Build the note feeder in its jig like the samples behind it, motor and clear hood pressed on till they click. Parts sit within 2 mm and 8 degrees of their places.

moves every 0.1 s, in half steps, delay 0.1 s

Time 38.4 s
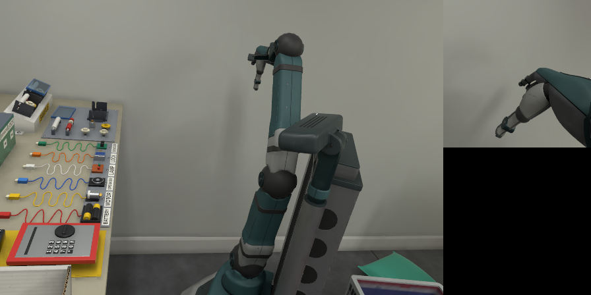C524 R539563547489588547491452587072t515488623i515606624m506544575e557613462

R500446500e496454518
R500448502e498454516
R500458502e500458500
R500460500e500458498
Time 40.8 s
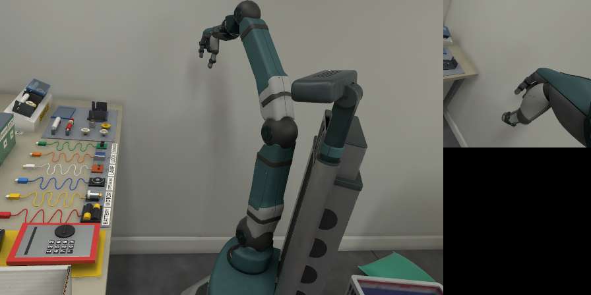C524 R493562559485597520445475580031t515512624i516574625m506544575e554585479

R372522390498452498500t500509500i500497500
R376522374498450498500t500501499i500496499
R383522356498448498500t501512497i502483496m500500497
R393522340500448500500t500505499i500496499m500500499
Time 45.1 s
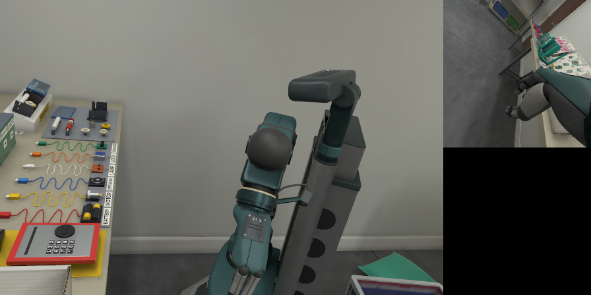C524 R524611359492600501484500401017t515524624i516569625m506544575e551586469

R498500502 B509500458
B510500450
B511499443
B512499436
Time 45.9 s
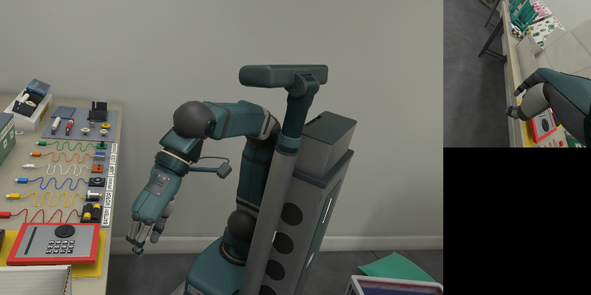C524 R481611384493600504454500411017t515524624i516569625m506544575e542586479

B516499419
B516499418
B516499417
R500498502 B516499419
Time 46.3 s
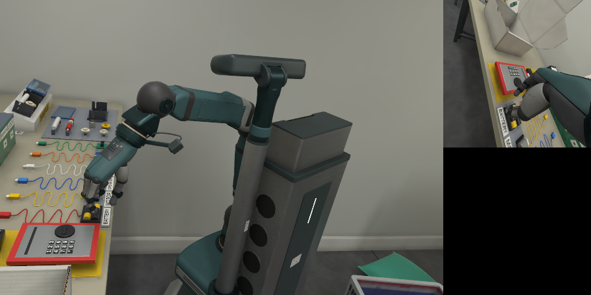C524 R458611406494600505436500423017t515524624i516569625m506544575e537586488

B516499421
B515499423
B514499427
B514499432
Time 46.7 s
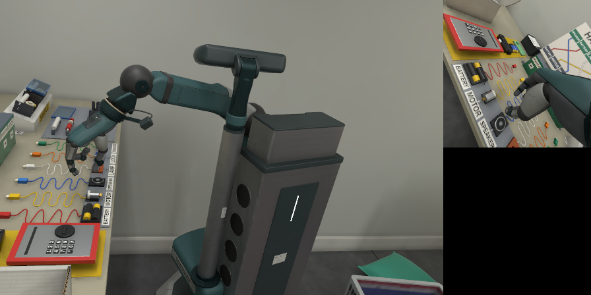C524 R438611438495600507419500441017t515524624i516569625m506544575e535586497

R500500500 B513499438
B511499444
B509499451
R500500500 B508499459
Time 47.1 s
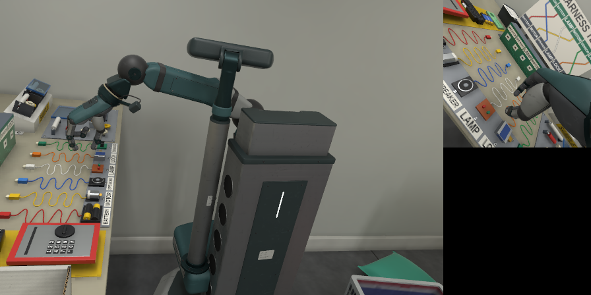C524 R427611470497600508408500460017t515524624i516569625m506544575e535586505

B507499468
B505500476
R502500498 B503500484
B502500492
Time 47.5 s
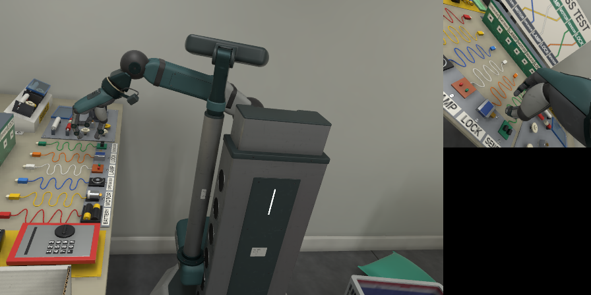C524 R425611485498600508405500470017t515524624i516569625m506544575e535586510

B507500498
B519500501
B534500501
B546500501
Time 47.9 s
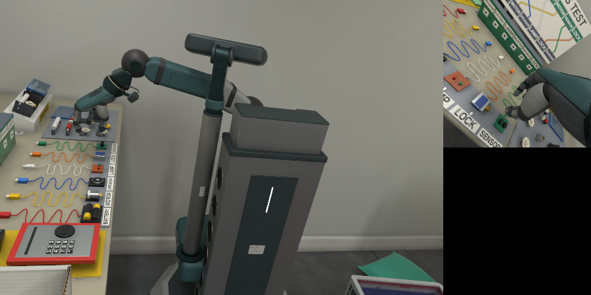C524 R424611491498600508404500471017t515524624i516569625m506544575e535586514

B554500501
B557500501
B555500501
R500500498 B549500501
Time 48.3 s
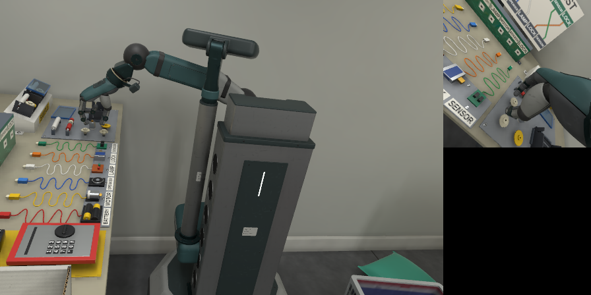C524 R420611513498600508404500471017t515524624i516569625m506544575e531586535

B538500501
B524500500
hold
hold
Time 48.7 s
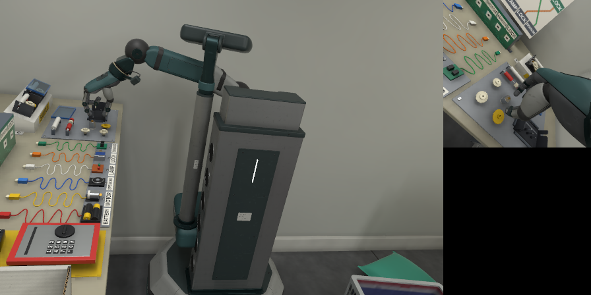C524 R417611529498600508404500471017t515524624i516569625m506544575e528586552

hold
hold
hold
hold
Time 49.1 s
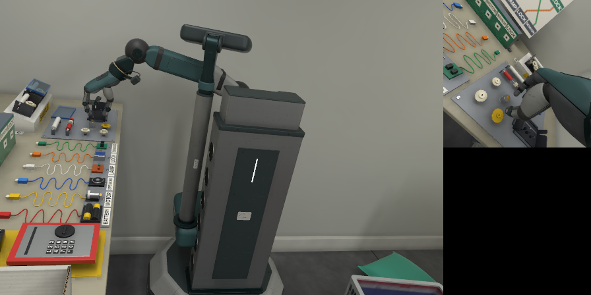C524 R417611529498600508404500471017t515524624i516569625m506544575e528586552

hold
hold
R498502500496504500500
R496504498494510500500
R496506498490514500500
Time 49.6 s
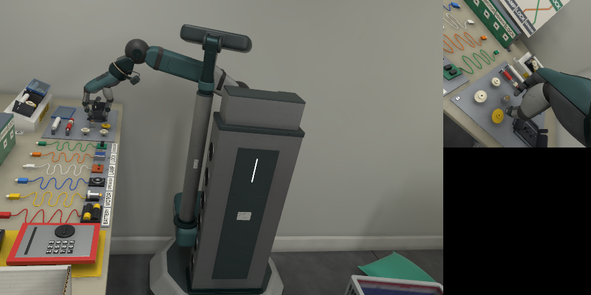C524 R417611529498600506404500473017t515524624i516569625m506544575e528586552

R494506498488516500500
R494508498486518500500
R492510498486518500500
R494508498486518502500
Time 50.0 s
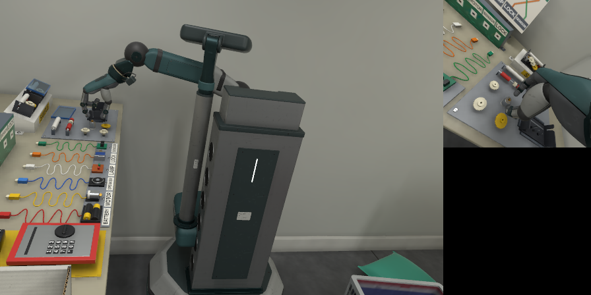C524 R416613528498600498401498484017t515524624i516569625m506544575e529586552

R494508498486518502500
R496512498488516500500
R496516498490512500500
R498518500
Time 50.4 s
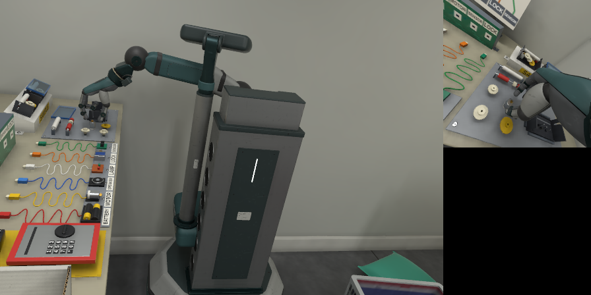C524 R414615527497599488400497498017t515524624i516569625m506544575e530586553

R498518500498502500500
R500512500
R500504500
hold
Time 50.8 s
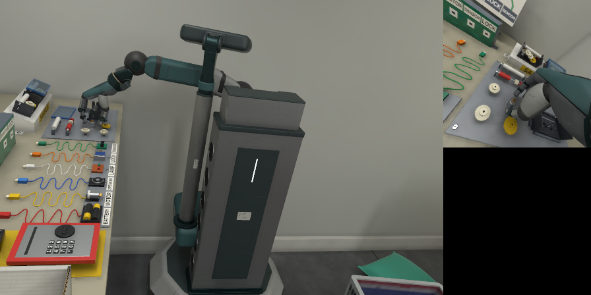C524 R414618527496599486400496500017t515524624i516569625m506544575e531586553

Rt500506500i499496500
hold
Rt500505500i500496500
Rt500504500i500495500
Rt500504500
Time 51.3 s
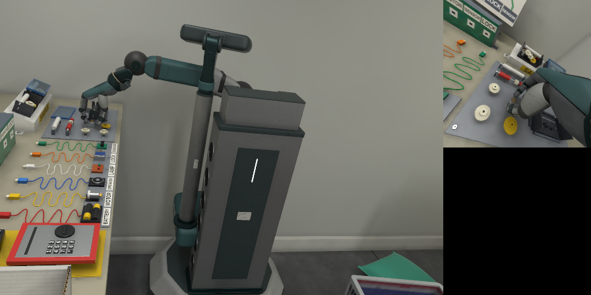C524 R414618527496599486400496500010t515530624i515565625m506544575e531586553

Rt500501500i501495500
Rt500503499i500497499m500500499
Rm500500497
Rt500506499i500496499
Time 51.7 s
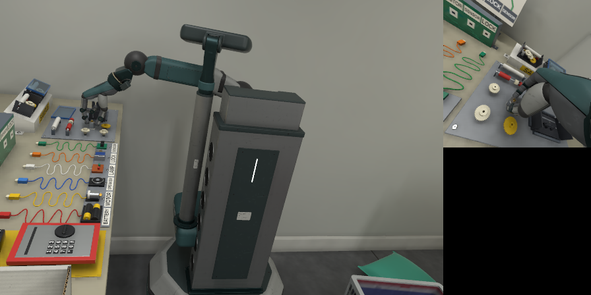C524 R414618527496599486400496500008t515530625i515563626m506544575e531586553

Rm500500497
Rm500500497
hold
hold
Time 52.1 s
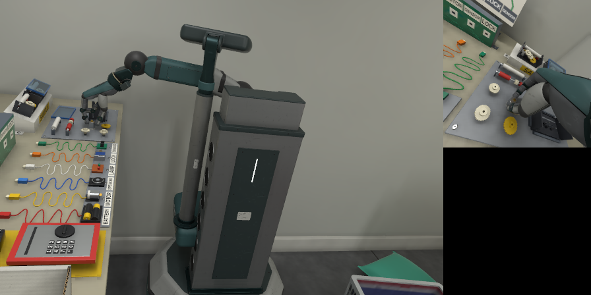C524 R414618527496599486400496500007t515532625i515563626m506544570e531586553

hold
hold
R500502502
hold
R500500502
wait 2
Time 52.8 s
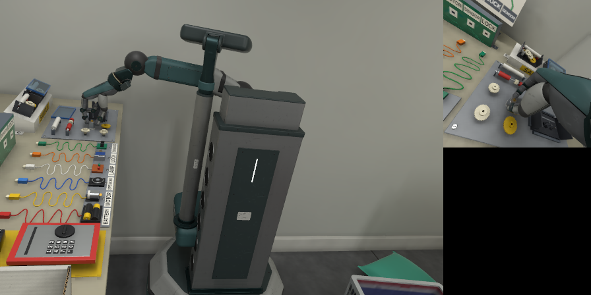C524 R414618527496599486400496500007t515532625i515563626m506544570e531586553

R500502500504494500500
R500502498510488500500
R500502498514480502500
R500504496518474504500
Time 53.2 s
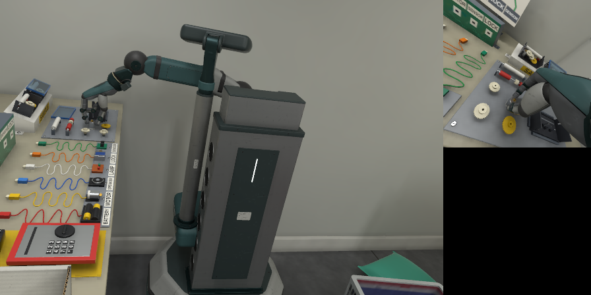C524 R414618527497599490400496496007t515532625i515563626m506544570e530586553

R500504496522470504500
R500504496522470504500
R502504496522472506500
R502502496520472506500
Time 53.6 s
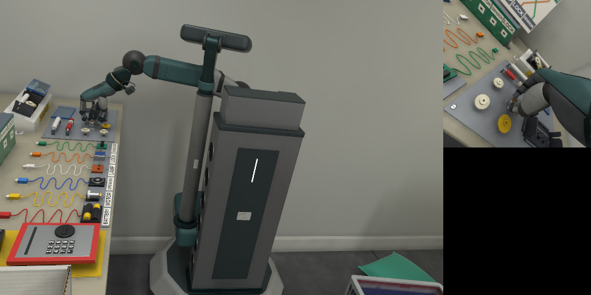C524 R414619527495600502403496478006t515532625i515563626m506544570e529586552

R502502496516478504500
R502502498510486504500t501503499i501496499
Rt500501500i500499500
R500502498t500499500i500501500
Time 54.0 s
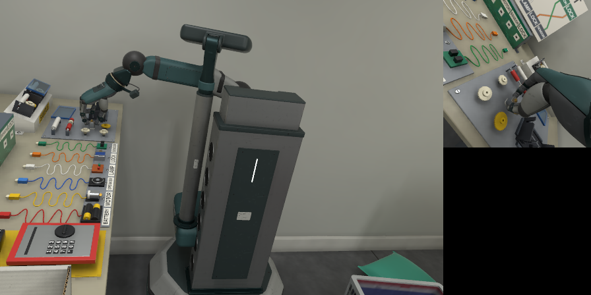C524 R414619527489598514409496459006t515532625i515563626m506544570e530586552

Rt500497500i500503500
Rt500495500i500505500
Rt500493500i500506500m500500502
Rt500496500i500503500
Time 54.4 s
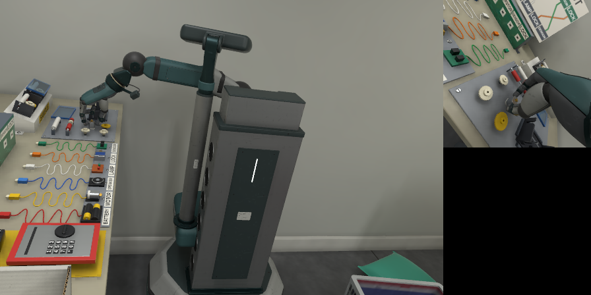C524 R414619527489598515409496459010t515530625i515565626m506544569e530586552

Rm500500502
Rm500500502
Rm500500502
Rm500500502
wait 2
R500488500
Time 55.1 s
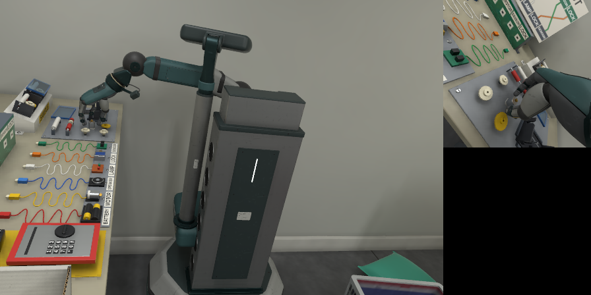C524 R414619527489598515409496459017t515525625i515569626m506544574e530586552

R500478502498504498500
R500480502494508494500
R498488502492512490500
R498494502494512492500
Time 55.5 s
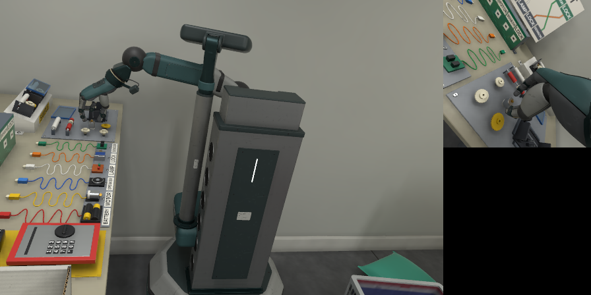C524 R414615527492599512407498463017t515525625i515569626m506544574e528586552

R498496502496508494500
hold
R500500500
R500500500498502500500
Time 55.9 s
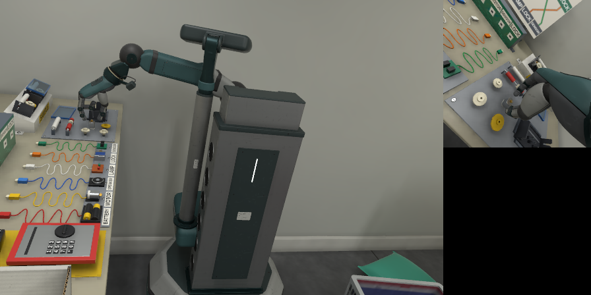C524 R414615527497599510406500467017t515525625i515569626m506544574e526586551

hold
R500500500500500500500
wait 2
R500504500498502500500
R498510502496506498500
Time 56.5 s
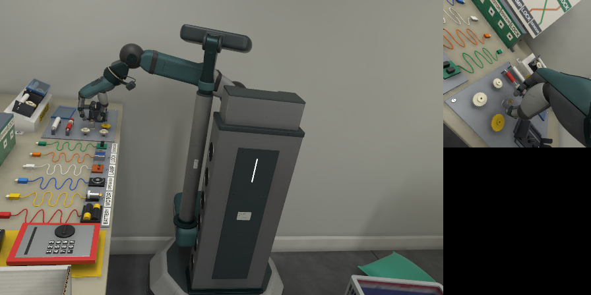C524 R414615527497599510405500468017t515525625i515569626m506544574e526586551

R498516502
R498518500
R500512500
hold
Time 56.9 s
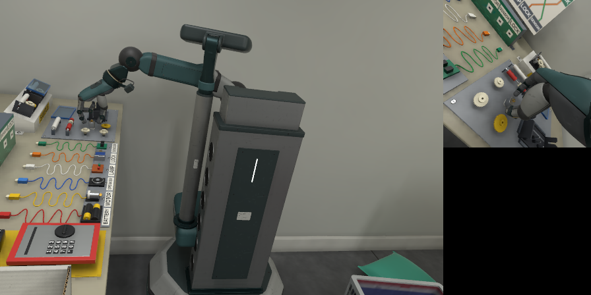C524 R414618527498600508404501470017t515525625i515569626m506544574e526586552

hold
Rt500506500i500493500
hold
Rt500506500i500493500
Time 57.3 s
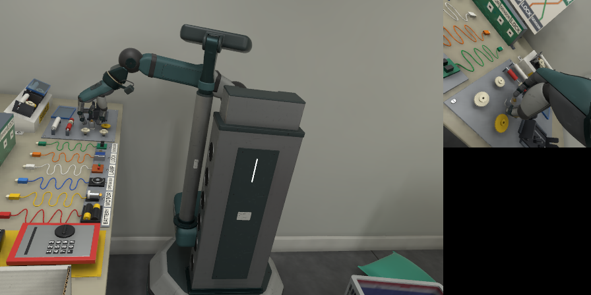C524 R413618527498600508404500470012t515528625i515566626m506544574e526586552

Rt500505500i500493500
Rt500503499i500495499
Rt501511497i502488496m500500498
Rt502518494i503482493m500500497
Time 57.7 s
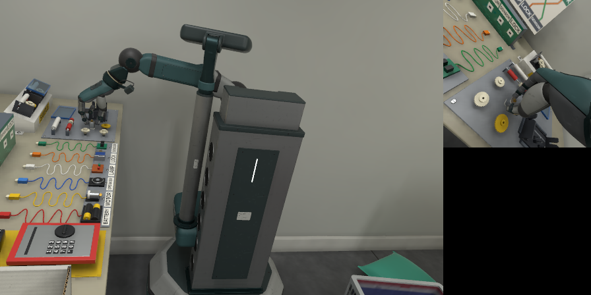C524 R414618527498600508404500470007t515530625i515561626m506544574e526586552

Rt502521493i503481492m500500497
Rt502522492i504480492m500500497
Rt502519494i503483494m500500497
Rt501512497i502488497m500500497
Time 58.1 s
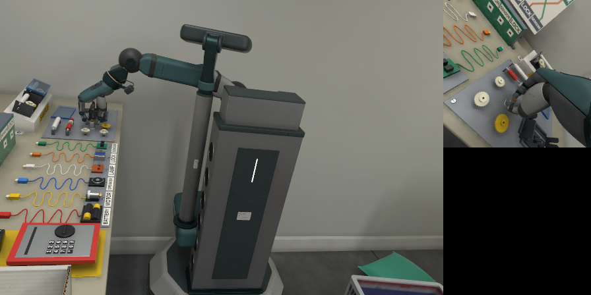C524 R414618527498600508404500470006t515532624i517560626m507544570e526586552

Rt501510498i501490497m500500497
Rt501510497m500500497
R500498500m500500497
R500486500m500500497
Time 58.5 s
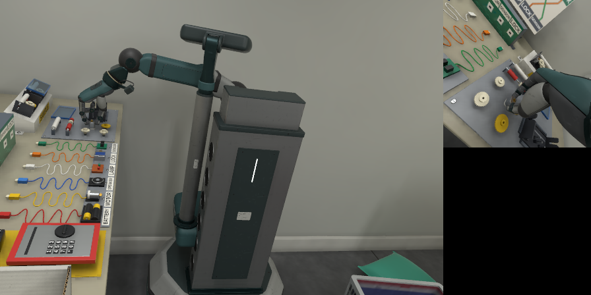C524 R413618527498600508404500470006t515531625i516561626m507544567e526586552

R500470502
R502452512500502500500
R502444526500506500500
R505460552500512500500
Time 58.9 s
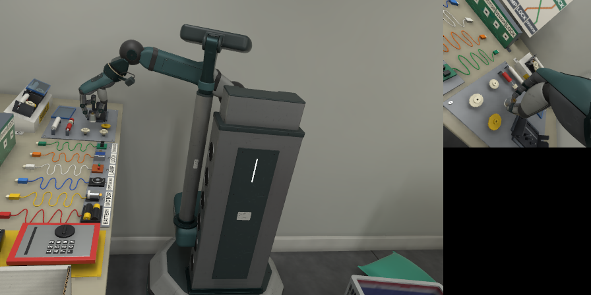C524 R414611529498600508404500472006t515531624i517561626m507544564e525586551

R505486572500516500500
R505498566500514500500
R503500546500510500500t502513497i501487496m500501499
R502500526t502511497i501489496
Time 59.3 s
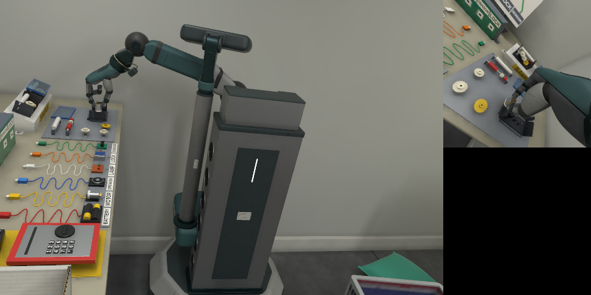C524 R415607541499600508402500481006t515531624i516561626m507544564e526586553

hold
Ri501490497
R500500502500500500500
hold
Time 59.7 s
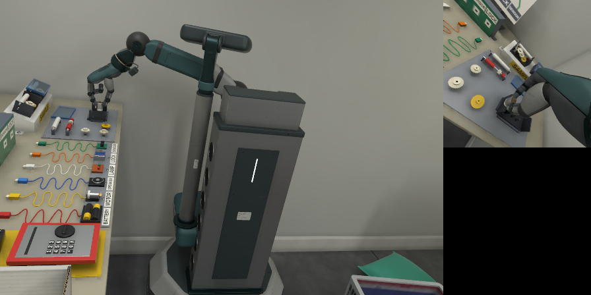C524 R415607543499600508402500483007t516531625i516561626m507545563e527586553

hold
R500498502 B503500501
B510500501
R500500502 B514500500
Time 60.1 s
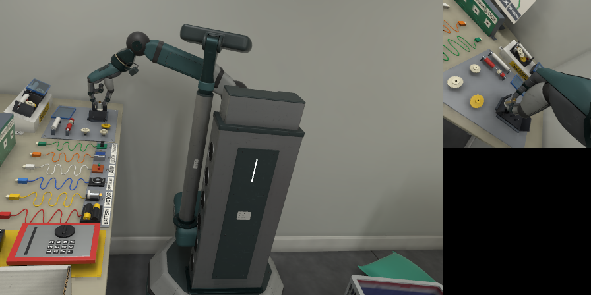C524 R415607544499600508402500483007t516531624i515561626m507545563e526586554

B511500500
Rt500510498i502488497
hold
hold
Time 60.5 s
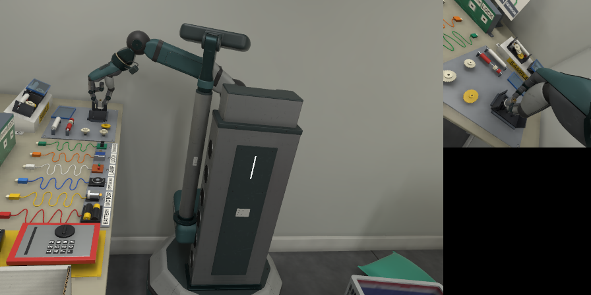C524 R414607548499600508402500483007t516531625i515561626m507545563e526586558

hold
hold
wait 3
R500500500502498502500
R502502498502496502500
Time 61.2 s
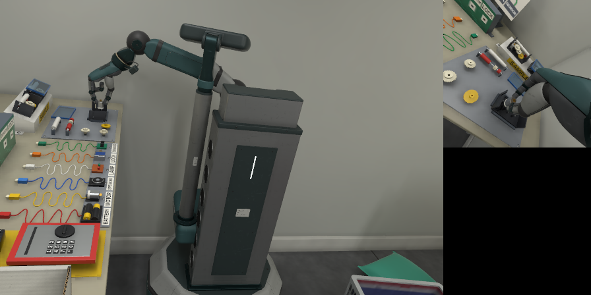C524 R414607548499600508402500482007t515531625i516561626m507545563e526586558

R502502498504494502500
R500504498504494504500
R500514498
R502524500502498502500
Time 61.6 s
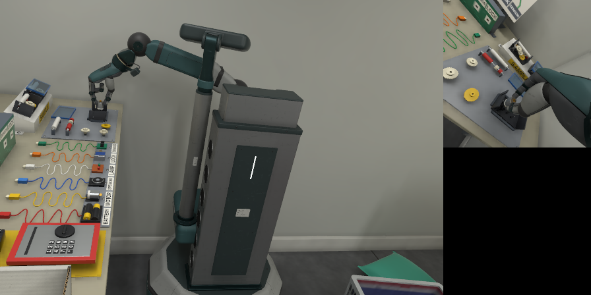C524 R414608547496599511402498479007t515531625i516561626m507545563e527586558

R502532500
R500534500500500500500
R500530500
R500522500
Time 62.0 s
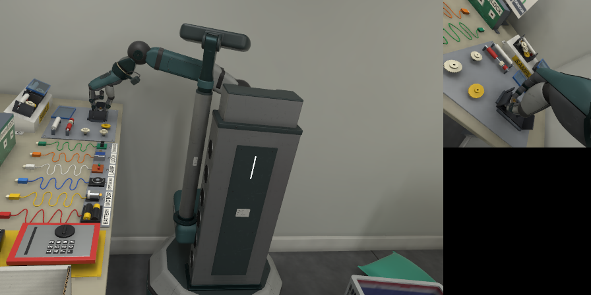C524 R414615547496599511402498478007t515531625i516561626m507545563e530586558

R502512500
hold
R500500500
hold
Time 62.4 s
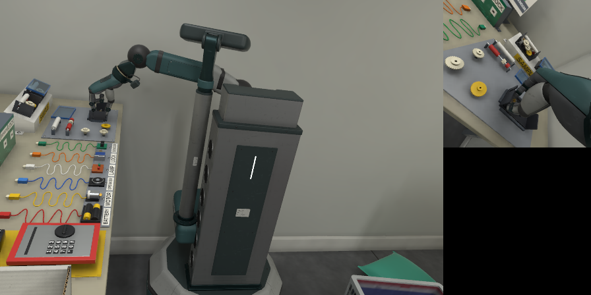C524 R414617547496599511402498478007t515531625i516561626m507545563e530586558

hold
R500504500t501512496i502488495
R500510500t501516495i502485494
R500512500t502518494i503483494
R500514500t502520493i503480493
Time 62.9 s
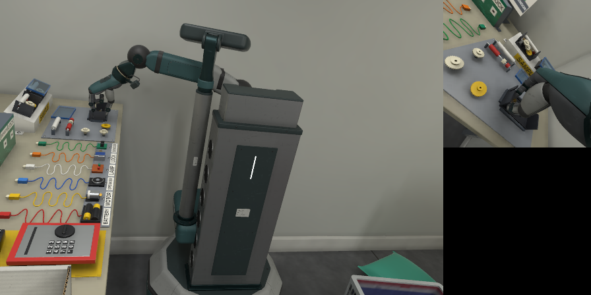C524 R414618547495599511402498478007t515531625i515560626m507545563e530586558

R500518500t503523492i504477491
R498520500t504525491i505474489
Rt504528489i506471487
Rt504530487i506469485
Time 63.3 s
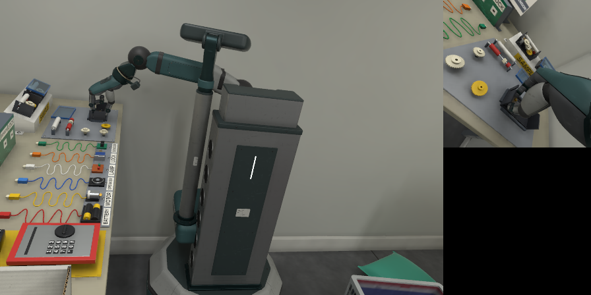C524 R414618548495599511402497478005t514532624i515561626m507545563e531585558

R500512500
R500506500i506469485
R498502498
R498498498
R500498500
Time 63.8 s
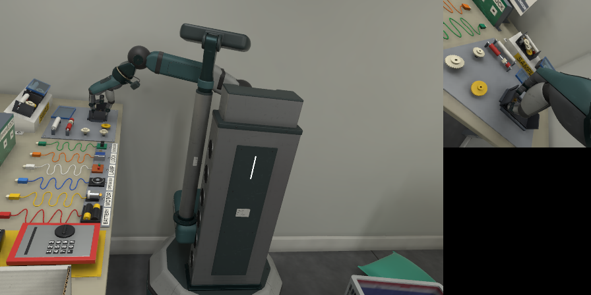C524 R414618548495599511402498478005t514532624i516560626m507545563e531586558

hold
Rt503524491i505475489
Rt502516495i503482494m500500499
Rt501511497i502488496
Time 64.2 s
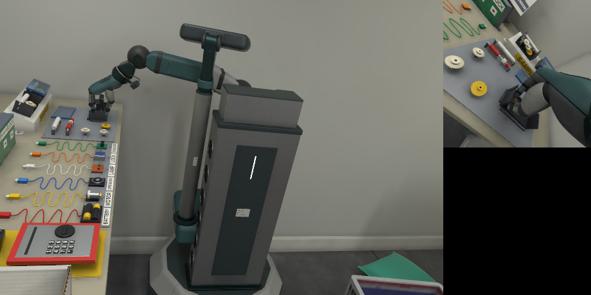C524 R414618548496599511402498478005t515532624i515560626m507545563e530586558

Rt501504499i501496499m499500500
Rt500499500i500501500m500500501
Rt500498500i500503500
Rt500496500i499504500
Rt500494499i499506499m500498503
